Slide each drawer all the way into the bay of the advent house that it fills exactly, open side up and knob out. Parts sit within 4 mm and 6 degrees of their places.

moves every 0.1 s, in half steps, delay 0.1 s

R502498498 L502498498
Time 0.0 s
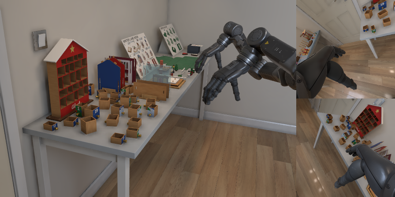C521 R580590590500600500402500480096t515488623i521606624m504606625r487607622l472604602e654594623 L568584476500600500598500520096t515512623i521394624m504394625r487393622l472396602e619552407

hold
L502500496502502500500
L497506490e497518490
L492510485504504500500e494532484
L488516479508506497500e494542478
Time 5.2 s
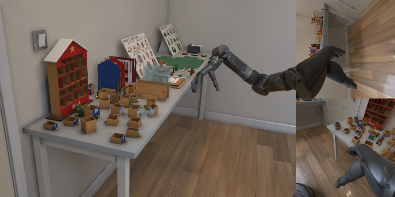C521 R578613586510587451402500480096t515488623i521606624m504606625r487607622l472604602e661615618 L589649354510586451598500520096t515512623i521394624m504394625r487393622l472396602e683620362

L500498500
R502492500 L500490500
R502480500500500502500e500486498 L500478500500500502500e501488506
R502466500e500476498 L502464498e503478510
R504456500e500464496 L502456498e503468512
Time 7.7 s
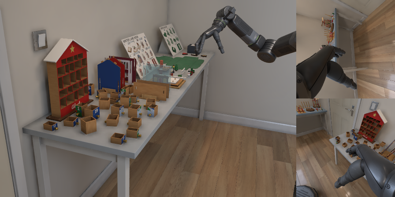C521 R578564586509587451402499480096t515488623i521606624m504606625r487607622l472604602e661567616 L589599354509587451598501520096t515512623i521394624m504394625r487393622l472396602e683576371

Re500488496 L500488498e499488506
R500496498500500498500 L500496498500500498500e498498504
hold
L500496500500500500500
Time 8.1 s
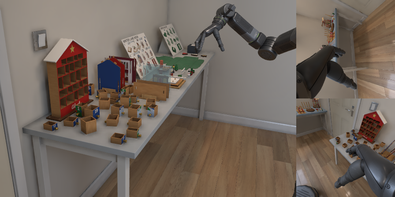C521 R578562586510587451402500480096t515488623i521606624m504606625r487607622l472604602e661565616 L589598353510586451598500520096t515512623i521394624m504394625r487393622l472396602e683575373

hold
hold
B501500500
B504497498
B509493494
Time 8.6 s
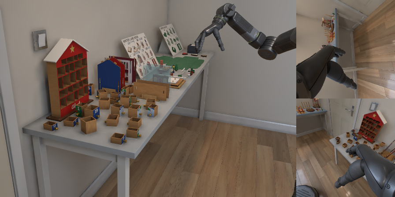C521 R578562586510587451402500480096t515488623i521606624m504606625r487607622l472604602e661565616 L589598354510587451598500520096t515512623i521394624m504394625r487393622l472396602e683575372

L498498500 B515488489
B522484485
B528479482
B533475479
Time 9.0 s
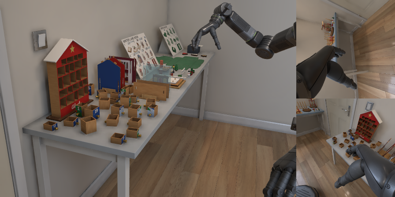C521 R573562595508587451401500484096t515488623i521606624m504606625r487607622l472604602e656565622 L573598363507587451599500515096t515512623i521394624m504394625r487393622l472396602e667575378

B537471476
B541468473
B545465470
B548462468
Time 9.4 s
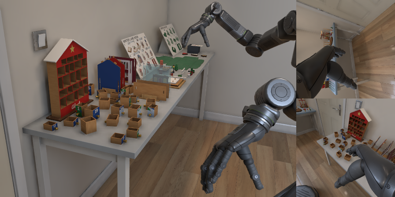C521 R562562615504587450400500492096t515488623i521606624m504606625r487607622l472604602e647565635 L544598383504587450600500508096t515512623i521394624m504394625r487393622l472396602e639575391

B551459466
B554457464
B556456463
B557455462
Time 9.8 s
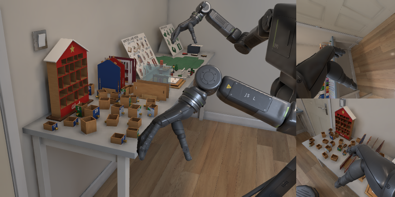C521 R549562642499587450400500503096t515488623i521606624m504606625r487607622l472604602e637565653 L507598414498587450600500497096t515512623i521394624m504394625r487393622l472396602e603575411

B557455461
B556455462
B557455462
B556456463
